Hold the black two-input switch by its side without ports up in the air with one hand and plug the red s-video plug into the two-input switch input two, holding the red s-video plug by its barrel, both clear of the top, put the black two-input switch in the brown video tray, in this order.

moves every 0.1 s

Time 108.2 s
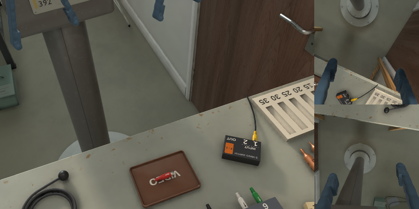C547 R437600399500600500425500434124e371563355 L513608438500600500575500566124e566570496

R500500500500500500497
R502501498500504500500 L501501498500498500500
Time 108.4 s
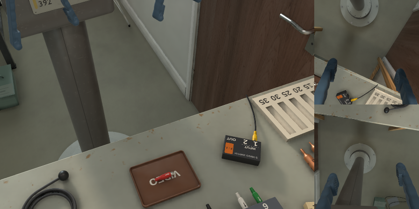C547 R437600399500600500425500434124e371563355 L513608438500600500575500566124e566570496

R505503496500512499490 L503502495500496500500
R510507491501524499500 L505505489500492500500
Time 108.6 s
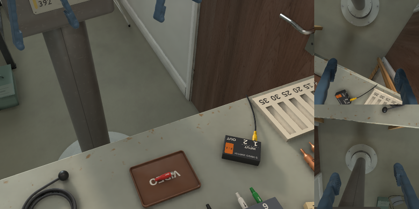C547 R438601398501600500419501441114e371563355 L513609437500600500573500568124e566570496

R516511487501535498490 L508506484500488500500
R520514482502546498500e509522495 L510509478501483500500
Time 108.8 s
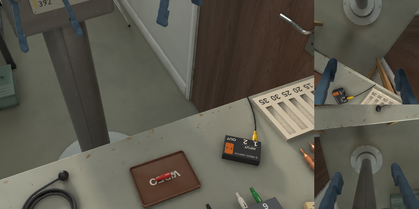C547 R441603395502600501408502462105e372565355 L515610433500600500567500574124e566570494

R524516480502554498491e512526495 L513511472501479500500
R526517478503558498500e513529496 L515513467500475499500
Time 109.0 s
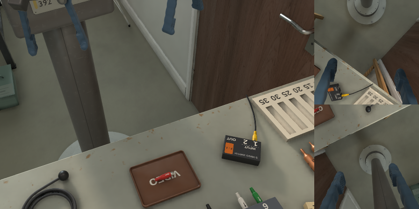C547 R446606391503600502400503496096e374570354 L517612428500600501556499583124e566571491

R526518478503560498491e513529497 L517515464500472499500
R526518477504561498500e513529497 L518515463500471499500
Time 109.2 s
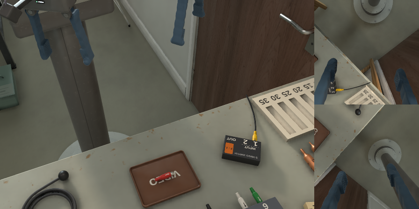C547 R450609387505600502406504533087e377575353 L520615422500600502541499591124e566572488

R526518477504561499492e511525499 L518515462500471499500
R526518477505561499500e510522499 L519516462500471499500
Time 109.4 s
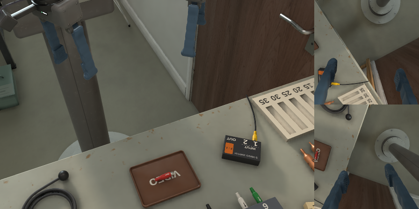C547 R455613383506600503425503566079e379580353 L523617415500600502523498597124e565574483

R526518477505560499491e509519500 L518516462500470499500
R526518478506560499500e510519501 L518516462500470499500
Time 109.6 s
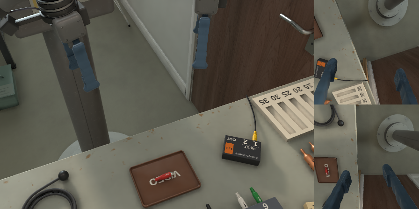C547 R460616379508600504455500589070e381584353 L526620408500600503504497600124e564576479

R527518477506560499492e509515501 L518515462500470498500
R527518477507561500500 L518515462499471498500
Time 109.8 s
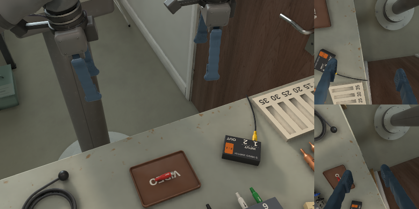C547 R465619374510599505491496599062e383587353 L530623401500600504486496599124e563577474

R526518477507561500491e511516502 L518516462499471498500
R526519478508560500500e513519503 L518517462499471498500
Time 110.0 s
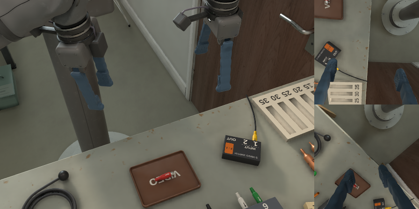C547 R469622370512599506529491595053e385590353 L533626394500600503468497595124e561579469

R526519478508560500493e512516503 L518517462500471498500
R526519478509560501500e514517504 L518517462500471498500
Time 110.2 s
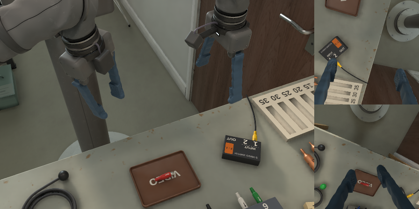C547 R474626366514599507562486578046e388593354 L536629387500600504451497587124e559581464

R526520477509560501493e514515504 L518518463500471498500
R526520477510560501500e514514505 L517520463499472498500
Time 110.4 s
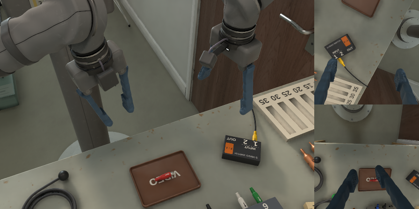C547 R479629362515599508586483549039e390595354 L539632380501600505436497577124e557583458

R526521477510560501494e515515505 L517521464499472498500
R526522478511560502500e516513506 L516522465499473498500
